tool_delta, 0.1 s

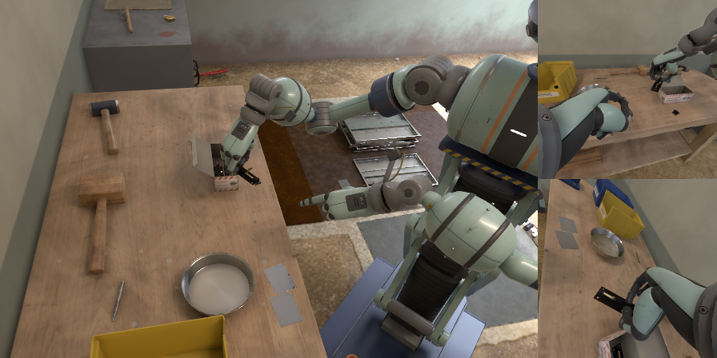R -39 710 796, -11 99 11, -54 4 -84, 1, tips 18 35 106, 20 56 108, 6 45 63, -10 43 56. L 185 693 665, -16 82 56, 96 0 27, 0, tips 33 -78 94, 28 -110 122, 5 -40 64, -10 -38 59. Camera 834, 4 68 73, 100 -6 0

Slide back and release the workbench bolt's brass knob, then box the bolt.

R478482504503498518499t500509495i501491494m500500500r500500500 L500500500t500500500i500500500m500500500r500501500
